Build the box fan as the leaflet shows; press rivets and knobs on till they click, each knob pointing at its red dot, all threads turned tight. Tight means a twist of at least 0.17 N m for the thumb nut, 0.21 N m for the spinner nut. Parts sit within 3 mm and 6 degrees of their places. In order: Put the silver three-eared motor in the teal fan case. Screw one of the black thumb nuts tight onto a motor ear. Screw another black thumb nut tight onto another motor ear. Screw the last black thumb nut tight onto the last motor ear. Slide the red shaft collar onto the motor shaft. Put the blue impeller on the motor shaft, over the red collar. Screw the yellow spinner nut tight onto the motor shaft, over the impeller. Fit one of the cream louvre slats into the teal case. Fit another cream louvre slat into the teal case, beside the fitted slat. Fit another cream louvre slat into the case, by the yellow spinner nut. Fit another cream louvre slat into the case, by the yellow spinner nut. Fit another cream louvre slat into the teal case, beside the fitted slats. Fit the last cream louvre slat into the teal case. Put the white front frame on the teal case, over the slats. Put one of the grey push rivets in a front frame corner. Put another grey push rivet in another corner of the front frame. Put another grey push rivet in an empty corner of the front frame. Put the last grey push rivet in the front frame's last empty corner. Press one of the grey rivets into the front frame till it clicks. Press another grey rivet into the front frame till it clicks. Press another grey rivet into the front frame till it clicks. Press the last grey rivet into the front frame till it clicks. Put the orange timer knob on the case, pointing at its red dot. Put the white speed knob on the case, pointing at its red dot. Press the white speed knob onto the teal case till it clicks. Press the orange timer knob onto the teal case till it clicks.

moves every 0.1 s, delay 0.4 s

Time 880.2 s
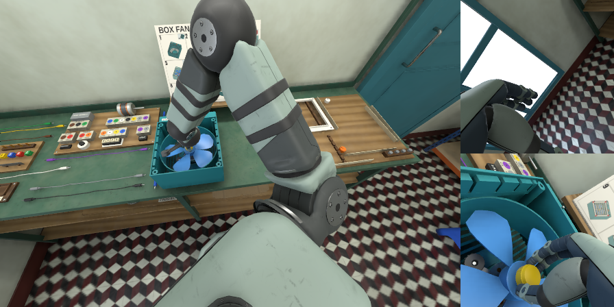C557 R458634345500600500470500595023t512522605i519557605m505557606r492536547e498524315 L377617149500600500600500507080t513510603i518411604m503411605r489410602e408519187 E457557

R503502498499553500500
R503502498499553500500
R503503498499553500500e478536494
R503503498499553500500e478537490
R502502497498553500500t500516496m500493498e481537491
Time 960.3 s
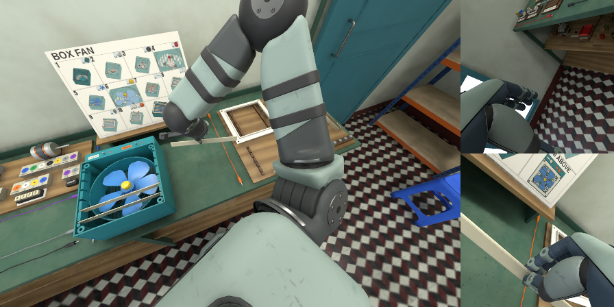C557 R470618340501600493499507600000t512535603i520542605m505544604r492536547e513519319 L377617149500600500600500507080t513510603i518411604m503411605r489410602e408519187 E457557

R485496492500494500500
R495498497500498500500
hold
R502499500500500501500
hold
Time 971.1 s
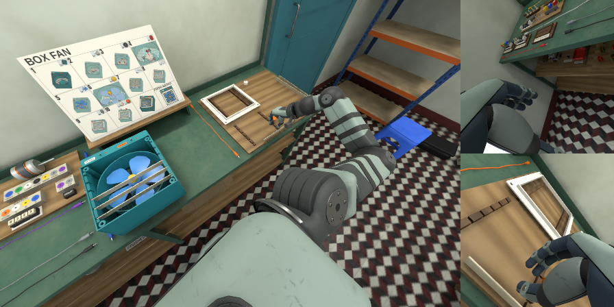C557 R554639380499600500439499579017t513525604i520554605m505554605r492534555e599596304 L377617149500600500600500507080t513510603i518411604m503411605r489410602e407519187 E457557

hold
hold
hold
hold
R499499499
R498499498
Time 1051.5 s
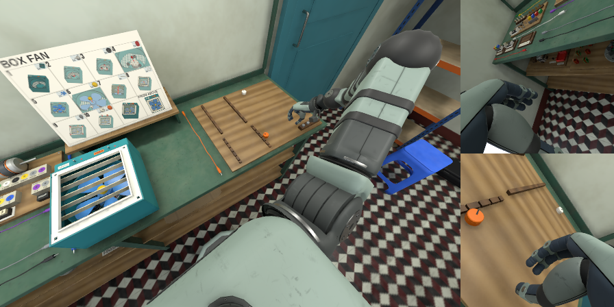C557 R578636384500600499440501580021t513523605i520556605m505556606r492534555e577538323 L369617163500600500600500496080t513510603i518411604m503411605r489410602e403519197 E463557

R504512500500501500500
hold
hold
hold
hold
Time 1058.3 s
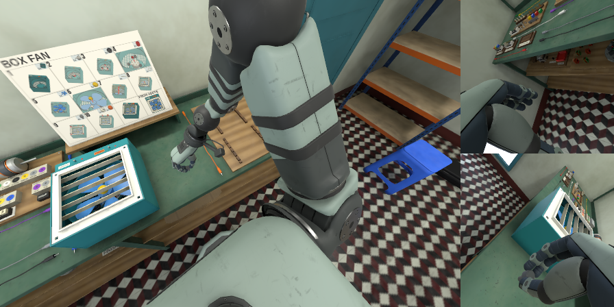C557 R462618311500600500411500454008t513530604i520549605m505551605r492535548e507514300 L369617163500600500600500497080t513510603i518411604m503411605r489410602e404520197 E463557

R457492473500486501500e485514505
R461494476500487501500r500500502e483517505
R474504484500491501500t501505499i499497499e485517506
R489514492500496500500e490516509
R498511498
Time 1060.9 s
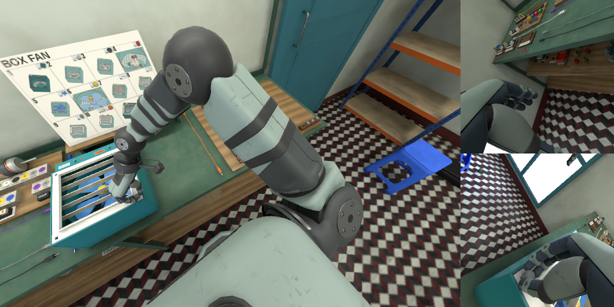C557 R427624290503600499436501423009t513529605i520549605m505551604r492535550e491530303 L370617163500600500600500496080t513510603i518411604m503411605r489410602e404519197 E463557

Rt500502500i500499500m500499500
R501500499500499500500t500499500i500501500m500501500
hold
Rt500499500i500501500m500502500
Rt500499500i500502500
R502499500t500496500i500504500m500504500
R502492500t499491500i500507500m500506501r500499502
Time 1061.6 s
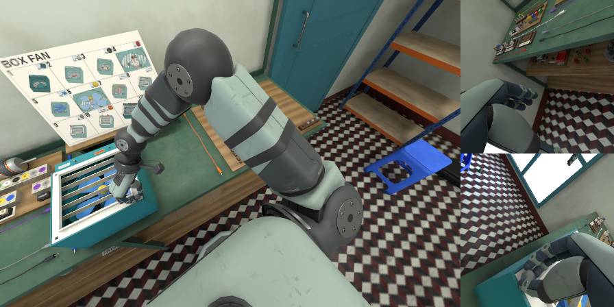C557 R427624290503600499437501423010t514528605i520550605m505551604r492535550e490530304 L369617163500600500600500497080t513510603i518411604m503411605r489410602e404519197 E463557

R503484500500501500500r500499503
R511482505500504501500t499496500r500499504
R521485512500506501500m500501500r500499503
R535491520500510500500
R545497526500514500500r500500501
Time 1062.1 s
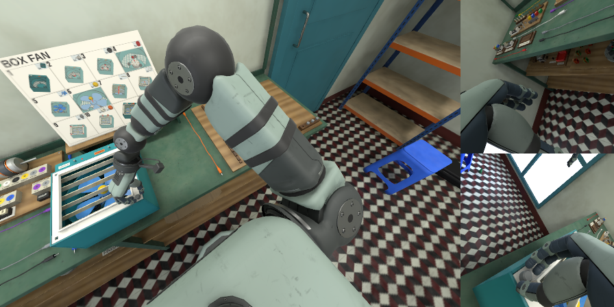C557 R427622290503600499437501423021t513523605i520555605m506556605r492535551e491529303 L370617163500600500600500497080t513510603i518411604m503411605r489410602e404519197 E463557

R549501529500515500500r500500501
R550503529500515500500
R550504529500515500500
R549505528500515500500
R549506528501515500500
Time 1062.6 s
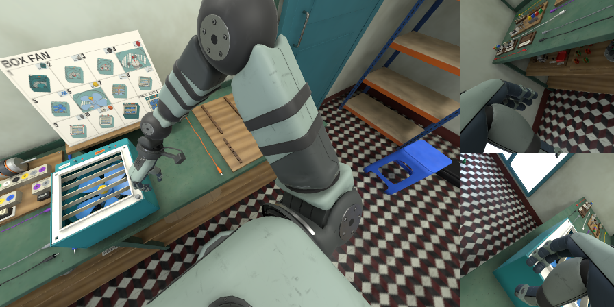C557 R443617300502600498424501436025t513520605i520558605m506558605r492534555e503519305 L370617163500600500600500497080t513510603i518411604m503411605r489410602e404519197 E463557

R549507529501515500500
R549507529500515500500
R550507529500515500500
R550507529501515500500
R550507529501515500500
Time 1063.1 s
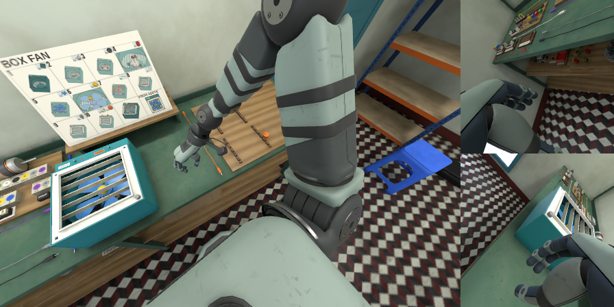C557 R470620315501600498408500460025t513520605i520558605m506558605r492534555e521514310 L369617163500600500600500496080t513510603i518411604m503411605r489410602e404520197 E463557

R549506529500515500500
R549506528500515499500
R549507528501515499500
R549507529501515500500
R549507529500515500500e521508503
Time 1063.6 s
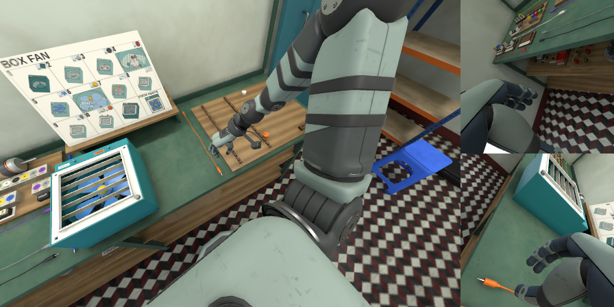C557 R496624331500600498401500488025t513520605i520558605m506558605r492534555e541515316 L369617163500600500600500496080t513510603i518411604m503411605r489410602e403520197 E463557

R549507528500515500500e513508505
R549507528500515500500e510510507
R549506528501515500500e511512508
R549506528501515499500
R549507528501515499500e517515507
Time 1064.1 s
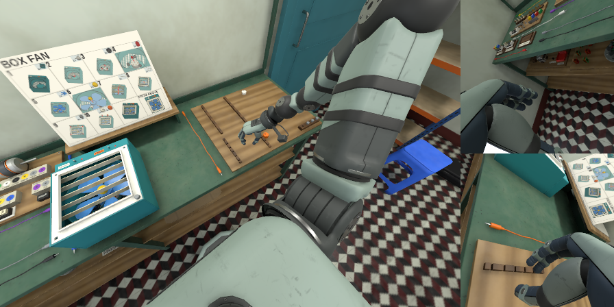C557 R522628347500600498401500516025t513520605i520558605m506558605r492534555e557518317 L369617163500600500600500496080t513510603i518411604m503411605r489410602e403520197 E463557

R549507528500515500500e516518508
R548507528500515500500e519519506
R548506528501515500500
R548506528501515500500
R549506527501515500500
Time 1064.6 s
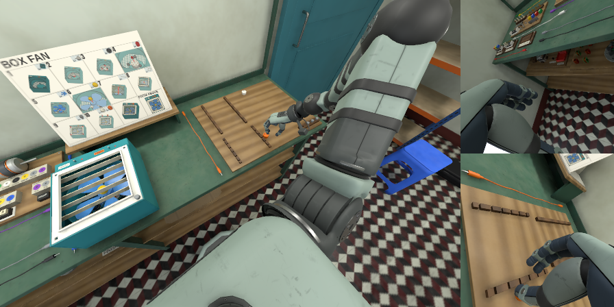C557 R549632362500600499410500544025t513520605i520558605m506558605r492534555e564525321 L369617163500600500600500496080t513510603i518411604m503411605r489410602e403520197 E463557

R548507527501516500500e518525504
R548507528501516499500e516527504
R548506528500515499500
R546505527501514500500
R543507524501513500500
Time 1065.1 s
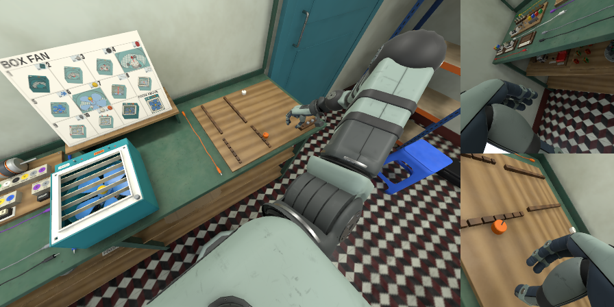C557 R575636378499600499426500567025t513520605i520558605m506558605r492534555e577537322 L369617163500600500600500496080t513510603i518411604m503411605r489410602e403520197 E463557

R529513516501509499500
R514517507501505499500
R505512502
R501503500
hold
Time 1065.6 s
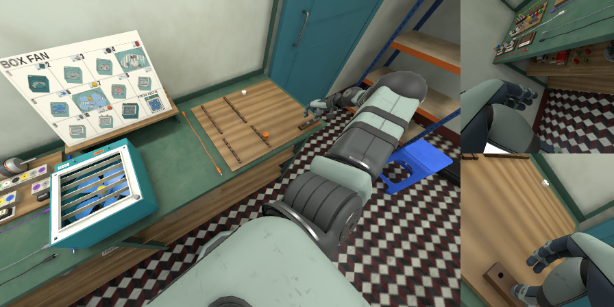C557 R599641392499600499446500584025t513520605i520558605m506558605r492534555e587554322 L369617163500600500600500496080t513510603i518411604m503411605r489410602e403519197 E463557

R499498499500500500500
R500499499
hold
R500500499t500502500i500498500m500499500
R499505499t500504499
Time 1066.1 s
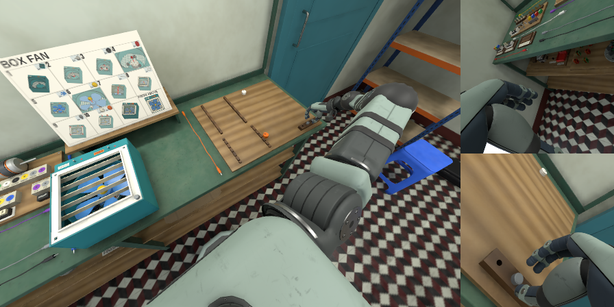C557 R601645394500600500449500586025t513520605i520558605m506558605r492534555e589560322 L369617163500600500600500496080t513510603i518411604m503411605r489410602e403519197 E463557

R500511499t501508498i499496499m500497499r500500498
R500513499501500500500t500501500i500499500m500501500r500500501
R500511499m500499500r500500501
R500506499m500500501r500500501
Ri500501500
hold
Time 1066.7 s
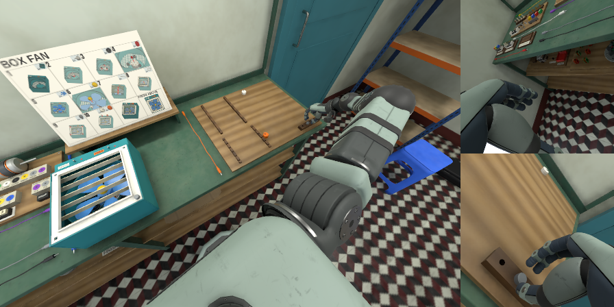C557 R601648394500600500449500586020t513524604i520556605m505557605r492534555e590562322 L369617163500600500600500496080t513510603i518411604m503411605r489410602e403520197 E463557

hold
hold
hold
R499498498
hold
hold
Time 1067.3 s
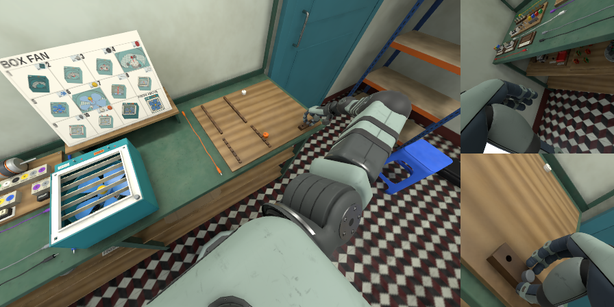C557 R601651394500600500449500586021t513523605i520556605m506557605r492534556e590565322 L369617163500600500600500496080t513510603i518411604m503411605r489410602e403519197 E463557

hold
R501499499t500504500i500497500m500496500
R502499499t500505500i500495500m500495500
Rt500505500m500495500
Rt500505500i500495500m500495500
Rt500505500i500495500m500495500
Rt499500500i500495500m500499500
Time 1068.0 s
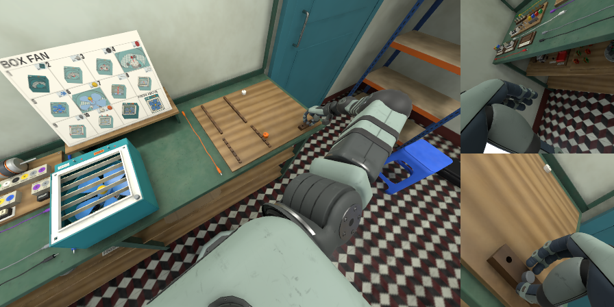C557 R601651394500600500449500586020t513523605i520556605m505556605r492534556e590564322 L369617163500600500600500496080t513510603i518411604m503411605r489410602e403519197 E463557

Rt500503499i500499499m500498499
Rt501508497i499498498m499496497r500500498
Ri499499499m500496498
Rt501506499m500497499r500500497
R500495499t500505499
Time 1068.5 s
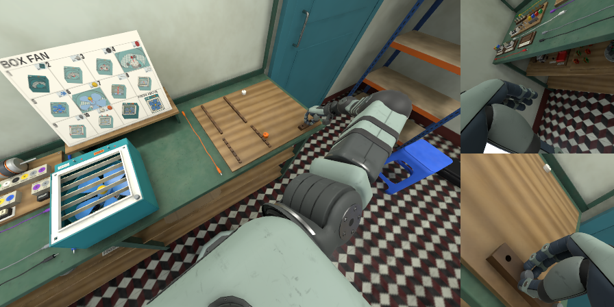C557 R601650394500600500449499586010t513528605i520550606m506550606r492534556e590565322 L369617163500600500600500496080t513510603i518411604m503411605r489410602e403519197 E463557

R500491499i500497499r500500498
R500487499r500500498
R498483498t500505498
R490480496500499500500i499497499r500501498
R479479493500497500500t500506498
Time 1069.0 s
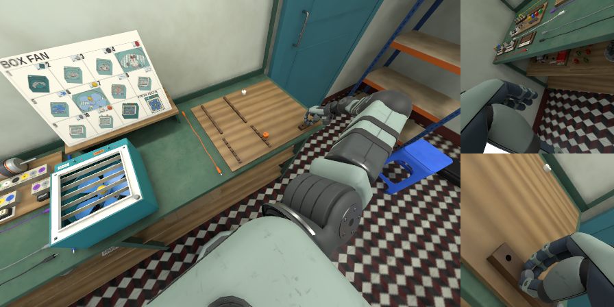C557 R601650394500600500449500586009t513529605i520551605m506550606r492534553e590564322 L369617163500600500600500497080t513510603i518411604m503411605r489410602e403519197 E463557

R464483489500494500500
R452488486500493500500
R447491485500492500500t500507498r500501499e475468504
R447492485500492500500m499496498e475472503
R447492484500492500500e474475502
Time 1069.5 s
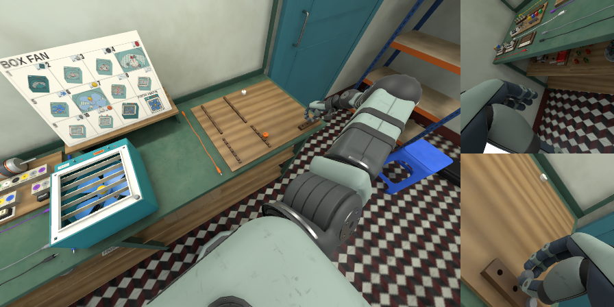C557 R597641393500600501447499585009t513529604i520550605m506550606r492535550e586554323 L369617163500600500600500497080t513510603i518411604m503411605r489410602e403519197 E463557

R447492484499492500500t501507498
R446492485499492500500r500500499
R447493485500492500500
R447493484500492501500
R447492484500492501500
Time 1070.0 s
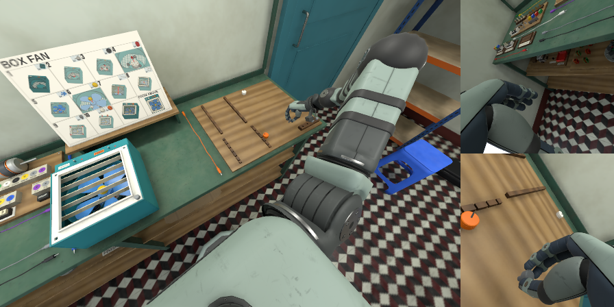C557 R569636385500600501435500576009t513529604i520550605m505550605r492536549e573537325 L369617163500600500600500497080t513510603i518411604m503411605r489410602e403520197 E463557

R447492485500492500500
R448492485499492500500
R448492485499492501500
R447492485500492501500
R447492485500493500500
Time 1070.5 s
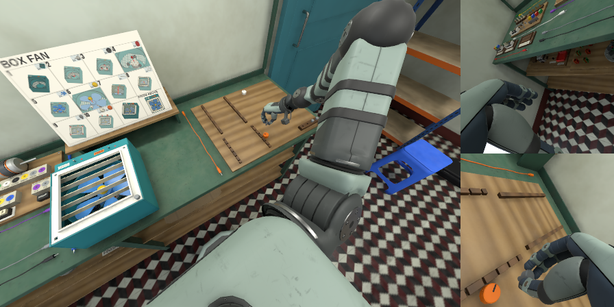C557 R540632377500600501425500566008t513529604i520550605m505550605r492536548e557528325 L369617163500600500600500497080t513510603i518411604m503411605r489410602e403519197 E463557

R448492485500493500500
R448492485500492500500
R448492484500492501500
R448492485500492501500
R448492485500492500500
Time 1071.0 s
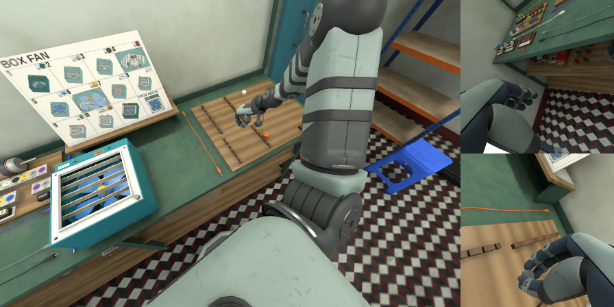C557 R511628369500600500416500554008t513529604i520550605m505550605r492536548e541522323 L369617162500600500600500497080t513510603i518411604m503411605r489410602e403519197 E463557

R448492485500492500500t499507498i500496499m501497499
R447492485500492501500
R448492485500492501500
R449492485500492500500
R449492485500492500500
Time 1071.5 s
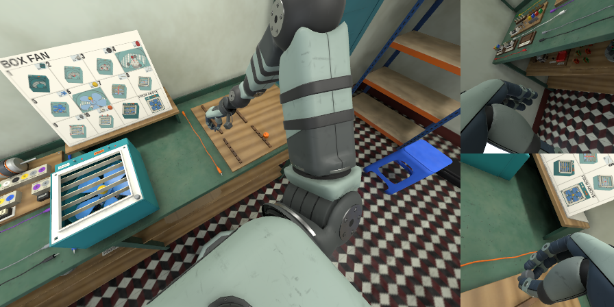C557 R482624361500600500409500541008t513529604i520550605m505550605r492536548e524520318 L369617162500600500600500497080t513510603i518411604m503411605r489410602e403519197 E463557

R448492485500493501500
R448492485500492501500
R449492486500492500500
R449492486500492500500t502507498
R449492485500492501500
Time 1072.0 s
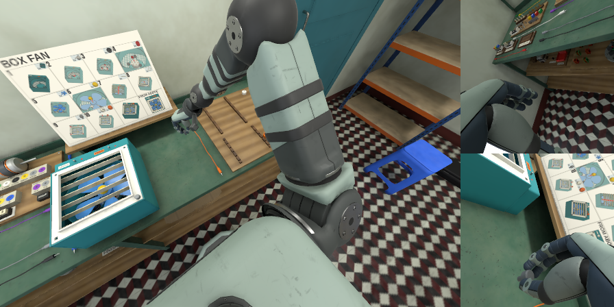C557 R453620354500600500404500526008t512529604i520549605m506550605r492536548e509522313 L369617162500600500600500497080t513510603i518411604m503411605r489410602e404519197 E463557

R449492485500492501500
R449491485500493501500
R450491485501493500500t501506498i499498499
R453494487501493500500t501505499m499497499r500500501
R468504491500495501500
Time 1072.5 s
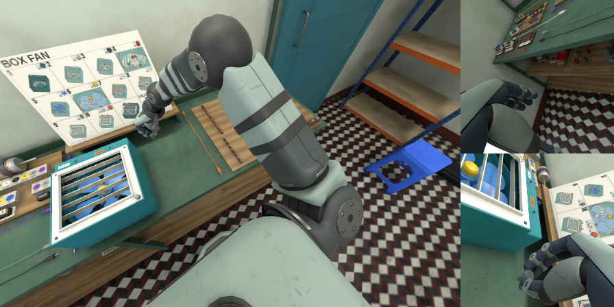C557 R424616346500600500401500512008t512529604i520550605m506550605r492536548e496530310 L369617163500600500600500497080t513510603i518411604m503411605r489410602e404519197 E463557

R484513496
R496510499500499501500r500499501
hold
hold
hold
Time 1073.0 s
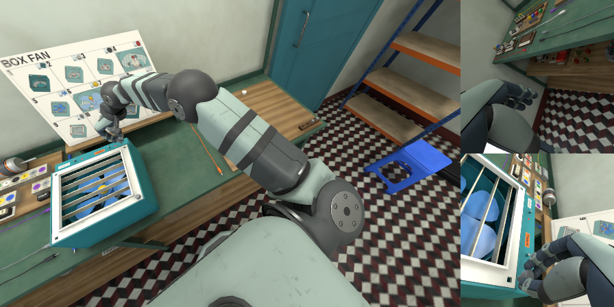C557 R398614339501600500400501499009t513529604i520550605m505550605r492536549e485547309 L370617163500600500600500497080t513510603i518411604m503411605r489410602e404519197 E463557

hold
hold
R502499501
R503499501
hold
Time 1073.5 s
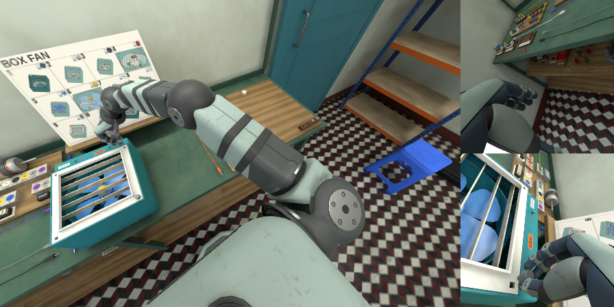C557 R397617338500600500400500498009t513529605i520550605m505550605r492535550e483550310 L370617163500600500600500497080t513510603i518411604m503411605r489410602e404519197 E463557

hold
hold
R504502500501500500500
R506505501502500499500
R505508500
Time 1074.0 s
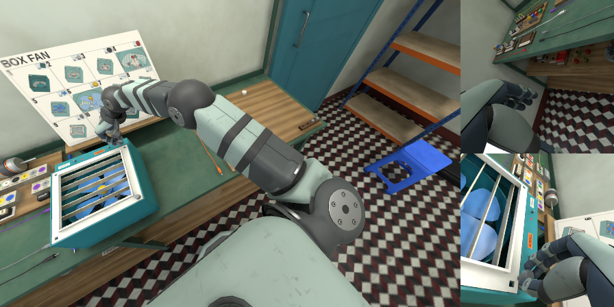C557 R397617339500600500400500498009t513529605i520550605m505550605r492535550e483550310 L370617163500600500600500497080t513510603i518411604m503411605r489410602e404519197 E463557

R503510499t499505499
R502512499
R501511499
R501506500
R502502500
hold
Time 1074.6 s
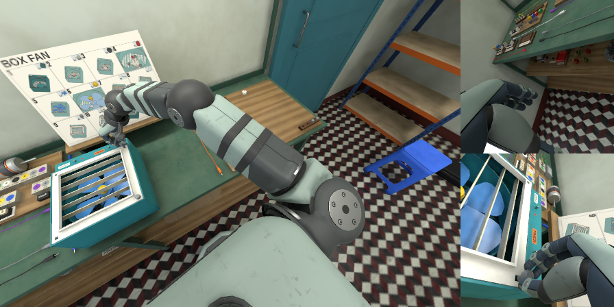C557 R398621339501600501400501498009t513528605i520550605m505550605r492535550e483551309 L370617163500600500600500497080t513510603i518411604m503411605r489410602e404519197 E463557

Rt501506498
Rt501505499m500498499
Rt500501500i500499500m500499500
Rt500499500i500501500m500501500
hold
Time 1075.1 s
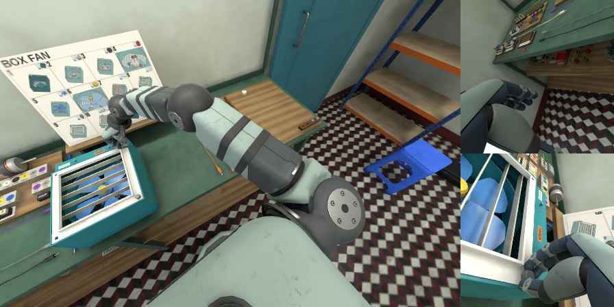C557 R398624339501600501400501498009t512529605i520550605m505550605r492535550e482553310 L370617163500600500600500496080t513510603i518411604m503411605r489410602e404519197 E463557

Rt500499500i500501500m500501500
Rt500498500i500501500m500501500
R502498499t499496500i500503500m500503500
R502491499t500491500i500508500m500507500r500500502
R503483500r500499504
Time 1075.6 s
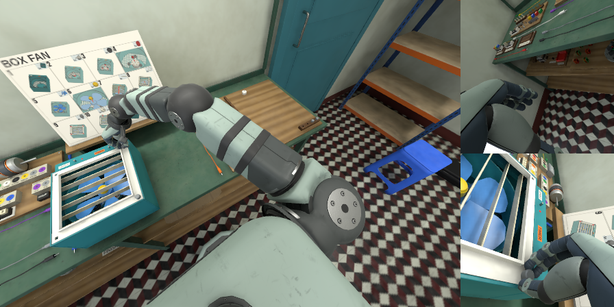C557 R398624339501600501400501498011t513528605i520551605m505551606r492535550e482553310 L370617163500600500600500497080t513510603i518411604m503411605r489410602e404519197 E463557

R512483503500502501500t500495500i500504500r500499504
R524487506500505500500t500499500r500499504
R538495510500508500500
R548502513500510500500
R553505514500511500500
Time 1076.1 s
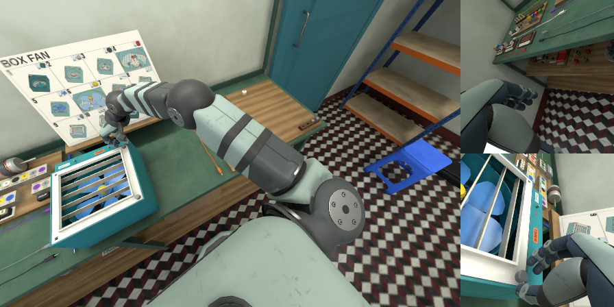C557 R399620339501600501400501498025t512520605i520559605m505558606r492534552e483550309 L370617162500600500600500496080t513510603i518411604m503411605r489410602e404519197 E463557

R554505514500511500500
R553505514500511500500
R553505515499511500500
R553506515499511500500
R553506514500511500500
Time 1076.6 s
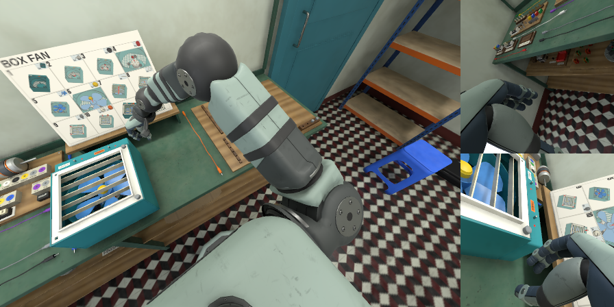C557 R421619346500600501401500516026t512520605i520559605m505559606r492533555e492533309 L370617163500600500600500497080t513510603i518411604m503411605r489410602e404519197 E463557

R553505514500511500500
R553505514500511499500
R553505515500511499500
R553505515500511500500
R553505515500511500500
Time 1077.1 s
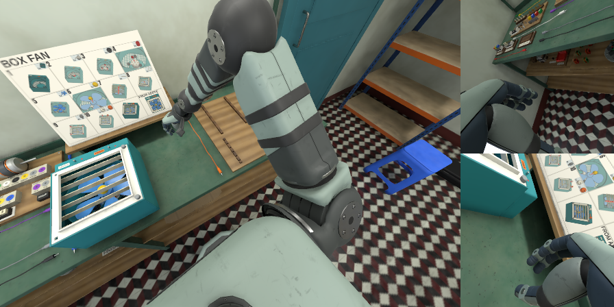C557 R450622353500600501407500536026t512520605i520559605m505559606r492533555e505523311 L369617163500600500600500496080t513510603i518411604m503411605r489410602e404519197 E463557

R553505515500511500500
R553505514500511500500
R553505514500511500500
R553506515500511500500
R553506515500511500500
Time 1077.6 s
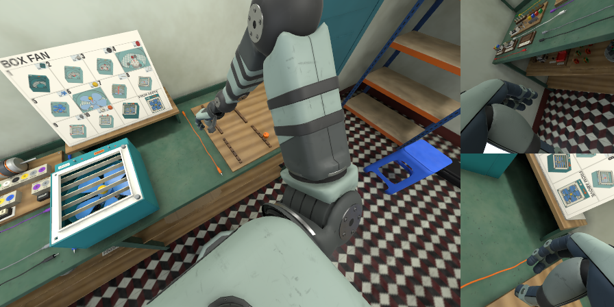C557 R478625362501600501416500555026t512520605i520559605m505559606r492533555e518520316 L369617162500600500600500496080t513510603i518411604m503411605r489410602e404519197 E463557

R553505514500511500500
R553505514500511500500
R553505514500511500500
R552505514500511500500
R552505515500511500500
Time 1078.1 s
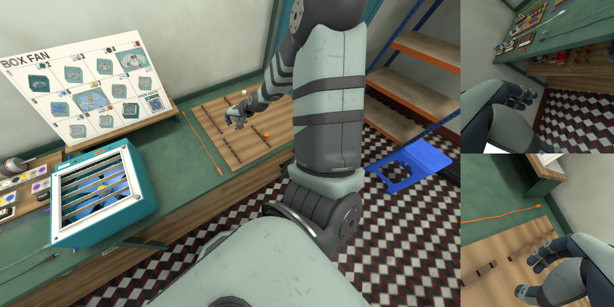C557 R507629369500600500430500571026t512520605i520559605m505559606r492533555e534520321 L369617162500600500600500496080t513510603i518411604m503411605r489410602e403519196 E463557

R553505515500511500500
R553505514500511500500
R552505514500512500500
R552505514500512500500
R552505514501511500500
